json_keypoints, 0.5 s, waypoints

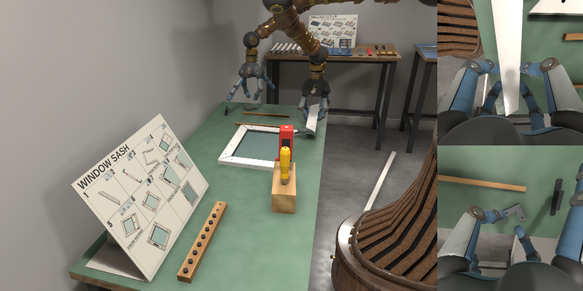R 820 -63 79, -1 3 -100, 90 -43 -2, 36, tips 0 -28 179, 146 0 157, 0 28 179, -146 0 157. L 476 -7 47, 1 0 -100, 56 83 0, 49, tips 0 35 178, 35 -3 177, 3 -33 177, -36 3 177. Base. Camera 84 1424 653, 48 -74 -46, -85 -52 -6
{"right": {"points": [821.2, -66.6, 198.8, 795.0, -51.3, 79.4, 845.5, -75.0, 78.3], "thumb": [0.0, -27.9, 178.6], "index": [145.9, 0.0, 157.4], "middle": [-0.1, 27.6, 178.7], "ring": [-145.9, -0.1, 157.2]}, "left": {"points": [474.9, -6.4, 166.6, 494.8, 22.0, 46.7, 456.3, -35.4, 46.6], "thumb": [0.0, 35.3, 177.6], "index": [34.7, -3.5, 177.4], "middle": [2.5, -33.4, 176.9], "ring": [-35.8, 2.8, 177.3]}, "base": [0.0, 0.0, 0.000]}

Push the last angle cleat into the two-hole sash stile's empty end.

{"right": {"points": [819.7, -64.6, 197.9, 799.6, -44.3, 78.1, 839.3, -83.5, 77.8], "thumb": [0.0, -27.3, 178.6], "index": [145.4, 0.0, 157.9], "middle": [0.1, 28.3, 178.4], "ring": [-145.4, -0.1, 157.6]}, "left": {"points": [475.7, -10.5, 135.5, 490.6, 15.6, 16.3, 459.7, -28.7, 15.0], "thumb": [0.0, 22.4, 171.9], "index": [19.4, 11.3, 170.8], "middle": [-11.0, -16.0, 168.0], "ring": [-19.7, -11.2, 169.1]}, "base": [0.1, 0.1, 0.000]}
